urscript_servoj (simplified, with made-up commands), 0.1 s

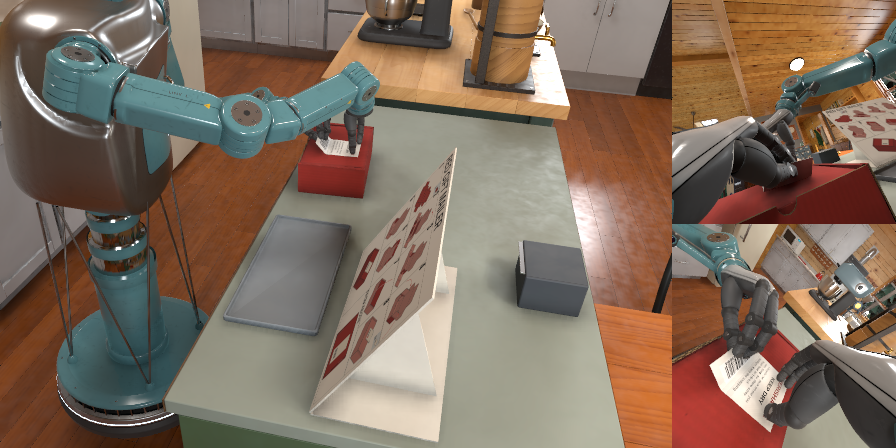R joints 81 3 -62 53 83 -69 -42, 592 51 93, 2 2 -100, 14 99 2, 35, tips 15 22 124, 21 71 125, 4 72 125. L joints 9 16 -14 114 72 -25 -29, 510 63 102, 48 -72 -49, -61 12 -78, 0, tips 16 -43 124, 21 -53 125, 5 -52 125. Torso joints 261. Base. Camera 524 -1263 739, 2 83 -56, 100 0 4
right: servoj([1.4153, 0.0511, -1.0845, 0.9279, 1.4475, -1.1981, -0.7333])
right: rq_move(163)
right: set_thumb([0.015, 0.022, 0.124])
right: set_index([0.021, 0.071, 0.125])
right: set_middle([0.004, 0.072, 0.125])
left: servoj([0.1556, 0.2709, -0.2524, 1.9922, 1.2608, -0.4330, -0.5148])
left: rq_move(255)
left: set_thumb([0.016, -0.043, 0.124])
left: set_index([0.021, -0.053, 0.125])
left: set_middle([0.005, -0.052, 0.125])
set_torso([0.261])
set_base([0.000, 0.000, 0.0000])

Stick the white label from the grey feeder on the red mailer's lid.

right: servoj([1.4057, 0.0543, -1.0832, 0.9277, 1.4489, -1.1909, -0.7399])
left: servoj([0.1670, 0.2674, -0.2531, 1.9935, 1.2558, -0.4339, -0.5114])
left: set_thumb([0.016, -0.042, 0.124])
left: set_index([0.021, -0.054, 0.125])
left: set_middle([0.005, -0.054, 0.125])
set_base([0.000, 0.000, 0.0001])
